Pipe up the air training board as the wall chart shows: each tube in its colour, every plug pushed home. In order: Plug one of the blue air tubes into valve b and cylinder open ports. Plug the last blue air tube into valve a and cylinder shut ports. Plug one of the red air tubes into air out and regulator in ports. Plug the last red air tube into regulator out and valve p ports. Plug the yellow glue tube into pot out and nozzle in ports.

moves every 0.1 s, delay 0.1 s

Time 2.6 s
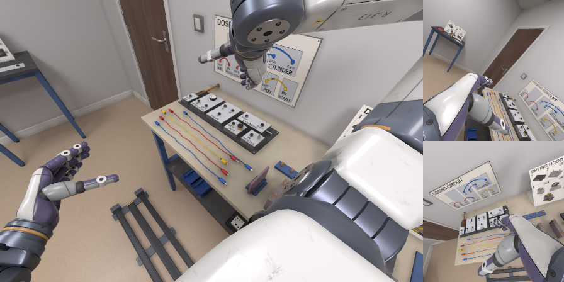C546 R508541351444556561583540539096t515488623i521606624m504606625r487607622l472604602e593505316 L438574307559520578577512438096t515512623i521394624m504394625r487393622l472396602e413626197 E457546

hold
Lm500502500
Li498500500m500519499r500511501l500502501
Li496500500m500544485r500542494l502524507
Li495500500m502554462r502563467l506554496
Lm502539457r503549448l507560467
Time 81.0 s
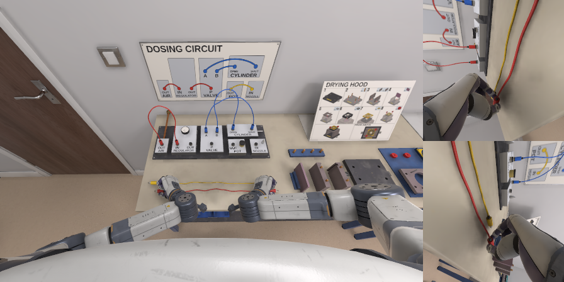C555 R564680315571570502498499600003t515534624i516559626m507545563r490542557l478541551e603608280 L447680315428570500502502400003t515467624i516441626m507455563r490458556l478459551e411627252 E500555

R497477505501502512500t501506498r500500502 L500476505506494489500
R496477508501503515500t501507498i501494498m500499503l501500502 L500477507506492486500i501506498m500501502r500500502l501501502
R495477510502503517500 L500478509507492485500m500500502
R493478512501503517500 L500478512507492484500
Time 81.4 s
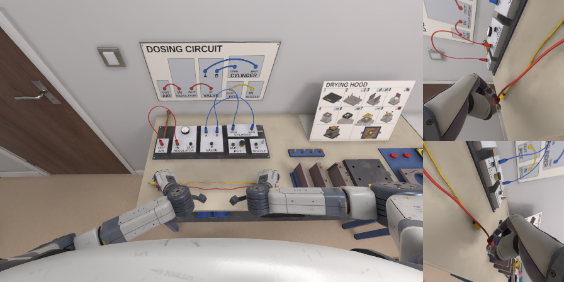C555 R562671318556583501502498600003t515534624i516559626m507544566r490542559l479541553e611601278 L447671317443582500513510401003t515467625i516441626m507456566r490458559l479460553e406625251 E500555

R491480515500503517500e514483501 L500479514506491484500
R489480519499503518500 L500480518505490484500
R488481522498503518500 L499481521505490484500
R486482525497504518500 L499482524505490484500
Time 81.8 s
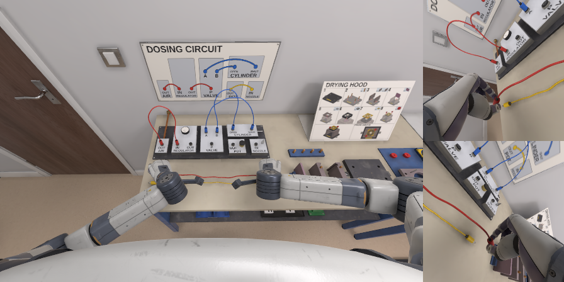C555 R556663325533594498507500600003t515534624i516559626m507544566r490542559l479541553e616595279 L448663325463593501529513405004t515467625i516441626m507455566r490458559l479460554e405625251 E500555

R485484526497504518500 L500484525504490484500e502500509
R484486528497504519500 L500486527503490484500
R483487530496505519500t501507498i501493498r500500501l500499501 L499487528503490484500
R483489530496505518500t501509498i501491498r500501500 L500489528502489485500
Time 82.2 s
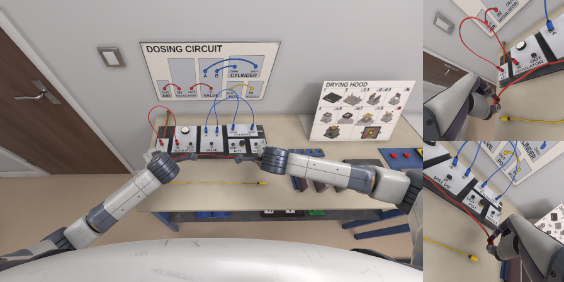C555 R550658335510599492512507599003t515534624i516559626m507544566r490542559l479541553e617592280 L449658334483599502544509411004t515467625i516441626m507455566r490458559l479460554e407625254 E500555

R481491530496506518500t501507498i501493498m500501499l500500499e494497511 L501491528502488485500
R479493529495506518500t501508498i501491497r500500499 L503492528502488485500
R478494528495507518500t501507498i501492497 L505493527502488486500t501493498r500501501
R475495526495507517500t501508498 L507494525502488486500t501494498
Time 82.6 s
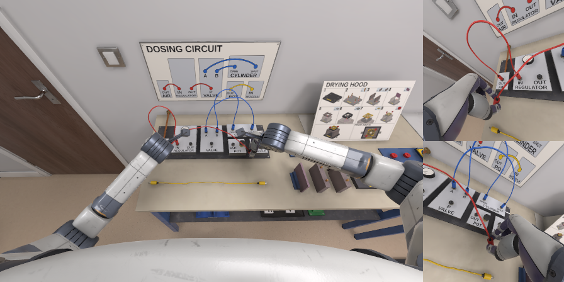C555 R539654349480597485518519597003t515534624i516559626m507545565r490542558l478541553e613592286 L451654348507600504561499421003t515467625i516441626m507455566r490458559l479460554e414626261 E500555

R473496524496507517500t501507498i501493498l501500501 L510496522502487486500
R470498521496508517500 L514497519502487486500
R467499517497508517500t501508498i501492498 L518498516503487487500e522503508
R463501513499508516500t501506498i501493498 L522499513505487488500e522504504
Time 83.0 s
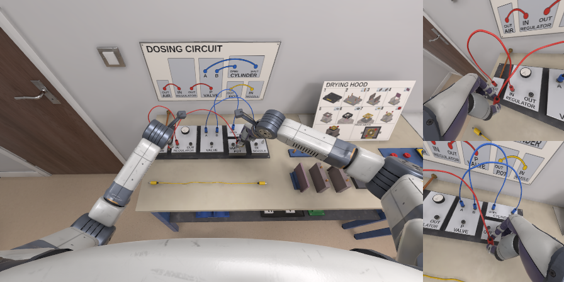C555 R527653357458589482522529593003t515534624i515560626m507545565r490542559l479541553e608595289 L456652355524597509572489432003t515467624i516441626m507455566r490459560l479460554e421628264 E500555

R461502511501507515500t501507498i501492498m500499501 L525501512507488489500e516503503
R461505512505506512500t501506498i501493498 L527504512510490490500e510502502
R463507515509505510500t501507498i501492498 L525506514513492492500e504500501
R469510516513503507500t501508498i501491497 L522511515515495494500e499500499
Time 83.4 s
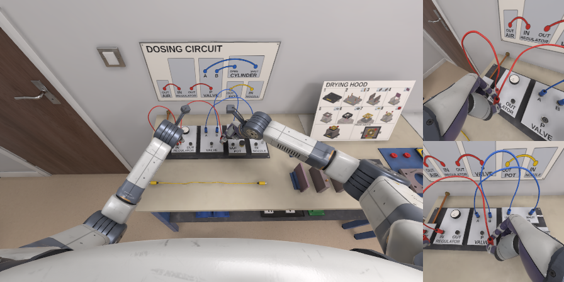C555 R508654364439578492524529593003t515534624i515560626m507544566r490542559l479541553e596604291 L468653362536589527581485443003t515467624i516441626m507455566r490459560l479460554e428629266 E500555

R477513516516502504500t501509498i502490497m500501499l500500499 L517515516517497496500e500502495
R487516514517502502500t501510497i502489496m500501498r500501498 L510518514518498498500t501492498i501508498r500499499e502504489
R493518511517501501500t501512496i502488496m500501498l500501498 L506519510516499499500t501491498m500500499r500499498l500499499
R498517507513500500500t501513496i502487496m500500498r500501498 L502517507513500500500t501490498i501510497m500500498l500499498
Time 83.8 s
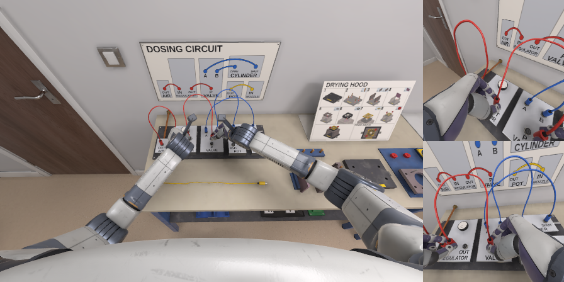C555 R501660370435575510525509596003t515534624i516559626m507545565r490543557l478541552e589612287 L473660369538579549582495444003t515466624i516441626m507455566r490458559l479459553e429630263 E500555

R500515505509500499500 L501515505509501500500t501490497i502511496m500500497r500499498
R501511504505500500500t501510497i502489497 L500511503t501491497
R501507502t501507498i501492497 L499507502502500500500t501494498i501506498
R501503501501501500500t501506498i501494498m500500501r500500501l500500501 L499503501t501494499m499500501r500500501l500500501
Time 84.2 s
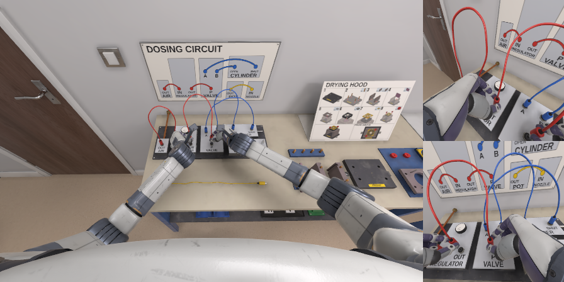C555 R501665372435574516525501597003t515534624i516559626m507545564r490543556l478542551e586615284 L474664371539574555582500443003t515467624i516442626m507455563r490457557l478459552e429631261 E500555

Rm500500502r500499502l501499502 Lm499500502r500501501
Rr500499502 Lm500500503r500501502
Ri500493498m500499502 Ll501501501
hold
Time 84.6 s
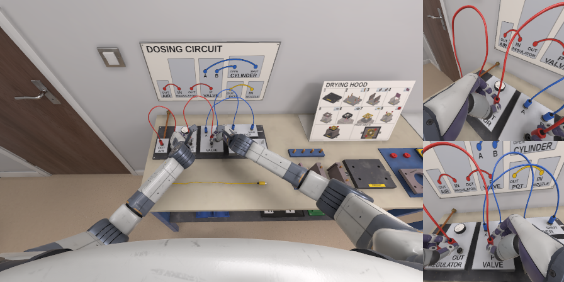C555 R501665372435574517526500597003t516534624i516559626m507544566r490542558l479541553e586616284 L473665371538574555582500443003t515467625i516441626m507456566r490458559l478459553e430631261 E500555

hold
hold
hold
hold
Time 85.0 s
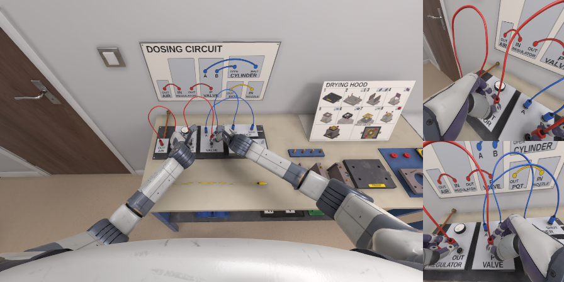C555 R501665372435574517526500597003t516534624i515560626m507544566r490542559l479541553e586616284 L473665371538574555582500443003t515467625i516441626m507455566r490458559l479460554e430631261 E500555

hold
hold
hold
hold
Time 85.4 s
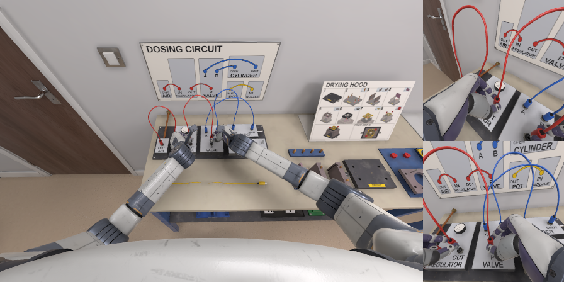C555 R501665372435574517526500597003t516534624i515560626m507544566r490542559l479541553e586616284 L473665371538574555582500443003t515467625i516441626m507455566r490458559l479460554e430631261 E500555

hold
hold
hold
R500504500503500499500 L500505499499500500500
R499509500505500498500e496505495 L499510499
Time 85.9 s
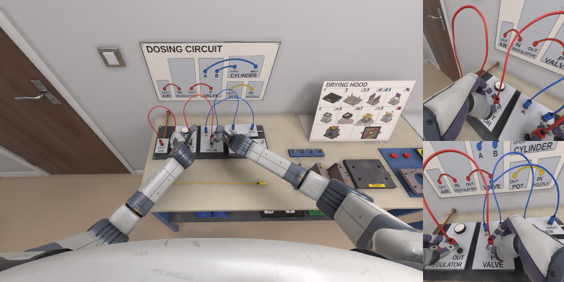C555 R501665372435574517526500597003t516534624i515560626m507544566r490542559l479541553e586616284 L473665371538574555582500443003t515467625i516441626m507455566r490458559l479460554e430631261 E500555

R499511499504500498500e495506495 L499511499499500501500
R500509499503500498500 L500509500
R500507499 L500507500e498499503
R500505500 L500505500e494497504
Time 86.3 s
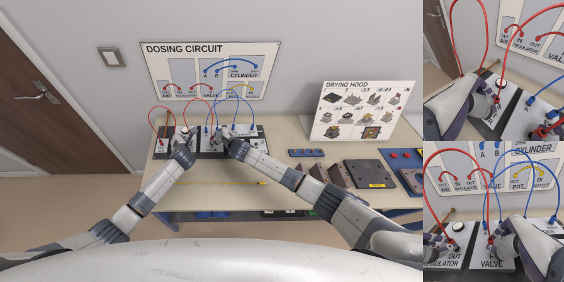C555 R501669372437575521525494597003t516534624i515560626m507544566r490542559l479541553e584618282 L473669371538575554582500443003t515467625i516441626m507455566r490458559l479460554e430631261 E500555

R500503500 Le495498503
R500502500 L500502500
Lt500493498
Rt499507498i501492498 Lt500492497i501507498
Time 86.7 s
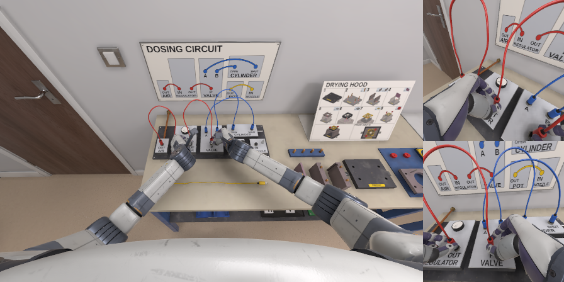C555 R501670372437575522526493596002t516534624i515560626m507544566r490542559l479541553e583618281 L473670371538575554582500443003t516467625i516441626m507455566r490458559l479460554e429630262 E500555

Rt500509498i502491497m500501499 Lt499491497i501508498m500500499r500499499l500499499
Ri502489497m500501498r500501499l500501499 Lt500490497i502510497m500500498r499499498
Rt500511497i502488496r500501498 Lt500490497i502512496m500500497l500499498
Rt500512496m500500498l500501498 Lt501489497i502513496r500499498
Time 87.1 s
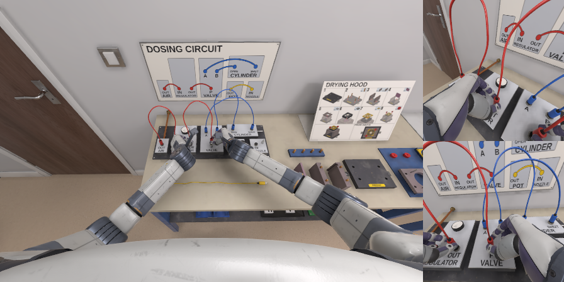C555 R501670372437575522526494596003t516534624i516559626m507545565r490542558l479541553e583618281 L473670371538575554582500443003t515466624i516441626m507455565r490457558l479459553e429630262 E500555

Rt500513496i502487496
Rt500512496 Lt501488496
Rr499500499
hold
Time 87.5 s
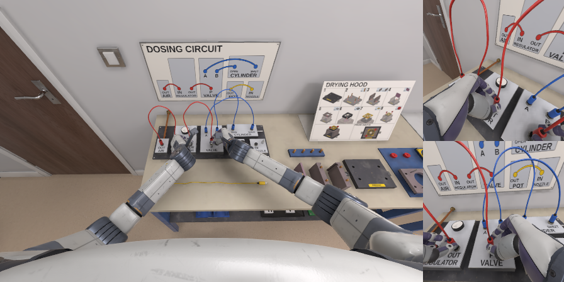C555 R501670372437575522526494596002t516535624i516559626m507545563r490543557l478542551e583618281 L473670371538575554582500443002t515466624i516442626m507455563r490457556l478458551e429630262 E500555

hold
R500502500t501516495i502483494 L500502500t501485495i502515494
R500503500t502526489i504473488m500500501r500500501l500499501 Lt502474490i504526488m500500501r500501501l500500501
R499504499t504535483i507465481 L501504500t504466483i506534481r500501500
R499505499t504535482i507464480m499500500 L501505500t504465483m500499500l500500499
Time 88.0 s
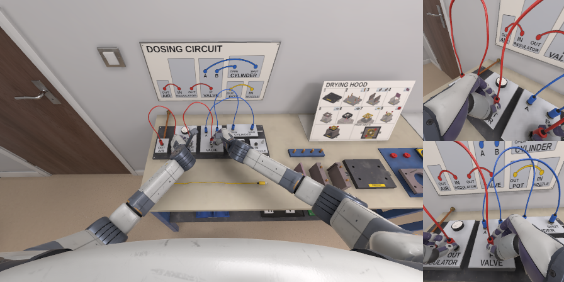C555 R501670372437575522526493596002t516535624i516559626m507544564r489543556l478542551e583619281 L473670371538575554582500443002t515466624i516442626m507455564r490457557l478458551e429630262 E500555

R500506499r500501499l500501499 L501506500i506534481r499499499l500500499
R500507498t504534483m500501499 L501507499m500500499
R499508498 L502508499t505466483
R499509498 L502509498
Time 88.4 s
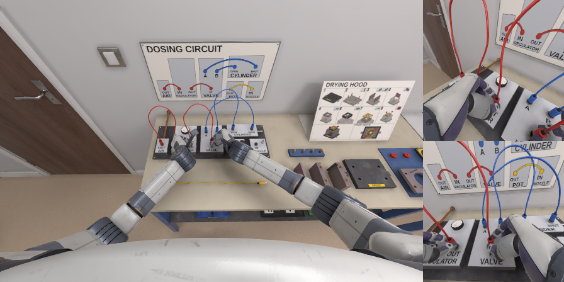C555 R501671372437575522526493596001t515536624i516559626m506545564r490543556l478542551e583619281 L473671371538575555582501443001t515465624i516442626m507455563r490457556l478458551e429630262 E500555

R500510497 L502510498
R500512497 L502512498
R499514497 L502514498
R499515496 L502515498
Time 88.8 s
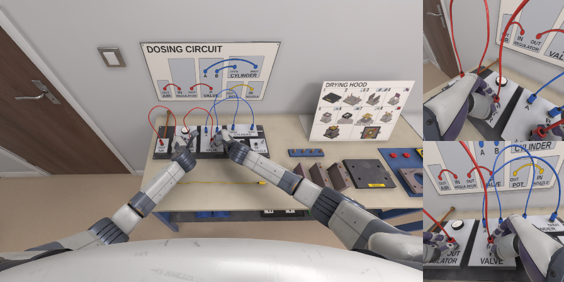C555 R501672372437574523526492596001t516537624i516559626m507545563r490543556l478542551e582620280 L473672371538574556582501443001t516464624i516441626m507455563r489457556l478458551e430631262 E500555

R499516496 L503515498i507536480
R499517496 L503514498
L503513497
Ri507462479l501500500
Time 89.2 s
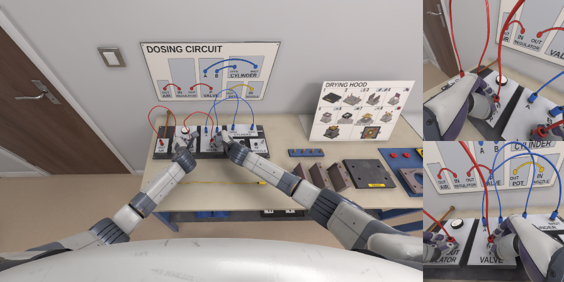C555 R501673372437574523526492596000t516538623i516560626m507545563r490543556l478542551e581621280 L473673372537574556582501443001t516464623i516441626m507455563r489457556l478458551e430631262 E500555

R499508498 L502509498
R499504499 L502504499
R499504499 L502504499
hold
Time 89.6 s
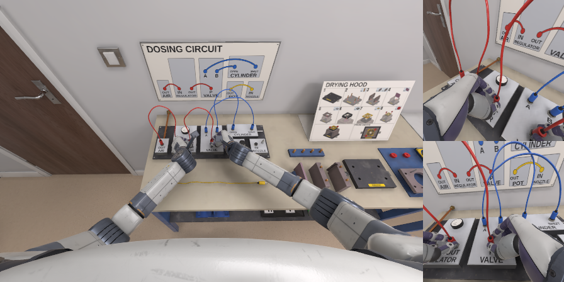C555 R501673372437575522526493596000t516538623i516560626m507545563r490543556l478542551e582620280 L473673371537575555582501443001t516464623i516441626m507455563r489457556l478458551e430631261 E500555

hold
hold
hold
hold
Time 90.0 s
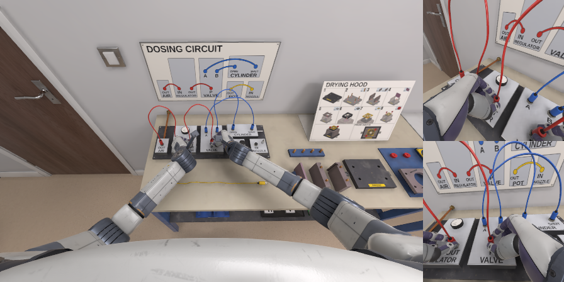C555 R501673372437575522526493596000t516538623i516560626m507545563r490543556l478542551e582620280 L473673371537575555582501443001t515464623i516441626m507455563r489457556l478458551e430631261 E500555

hold
R499503498t503528487i506466483 L502504498t504472487i506531484
Rt501512496i502485495 L502503498t501487496i502514495
R499502498t500499500i500501500 L501502498t500501500i500499500
Rt500498500i500503500 L501501498t500503500i500498500
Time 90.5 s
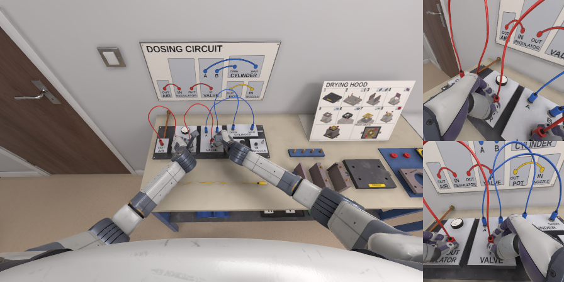C555 R501673371437575522526493596001t516537624i516561626m507545563r490543556l478542551e582620279 L474673371537575555582501443001t515464623i516440626m507455563r489457556l478458551e430631261 E500555

R500501499t500495500i499504500 Lt500505500i500497500
Rt500489500i499506498m500498503r500498503l500498503 Lt500509500i500494499m500502503r500502503l501501503
R500499500t500491500m500500504r500499503l500499503 Lt500507501i499494499m500502505r500501503l500501503
R500499499t500495501i500502499m500499507r500498506l501498506 L500498500i499496499m500501507r500502506l501502506
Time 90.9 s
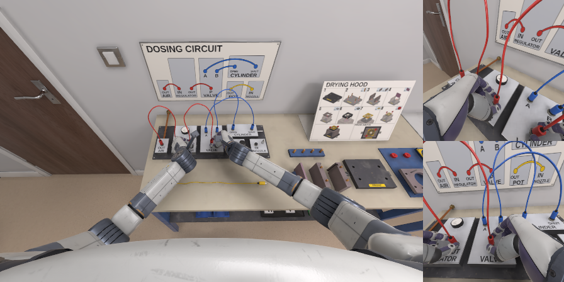C555 R501673371438575522526494596009t516532624i515566626m507545564r490543557l478541552e582620279 L474673370538575554582500443009t515469624i516435626m507456564r490457557l478459552e430631261 E500555

R504495499m500500506r500499504l501500503 L498495497i499500500m499500506r500501504
R508491498i500498500m499501504r500500504l500500503 L494491494m499500503r500500503l500500503e490499496
R514484494500500498500m499500502r500500502l500500502 L490484488499501501500m500500502r500500502l500500502e483498493
R518479489499499496500m500499503r500500502e528487500 L487479483498502503500m500500502r500500502e480498490
